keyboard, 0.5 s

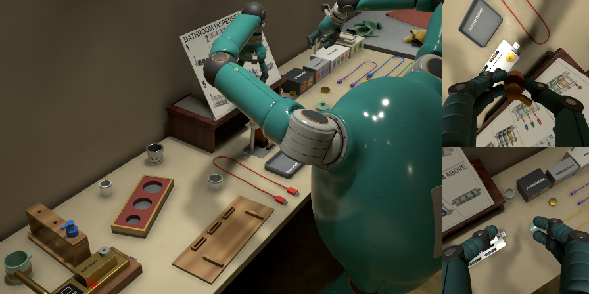R 355 666 1719, -24 82 52, 91 0 42, 50, tips 0 -34 146, 12 33 147, -12 33 147. L 100 713 1478, 0 100 -1, -100 0 -1, 22, tips 0 20 145, 12 -19 146, -12 -20 146. Base. Camera 969, 0 54 84, 100 0 0

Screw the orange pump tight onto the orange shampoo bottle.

L> d38 f19 w33 k2 e3 l1 x15
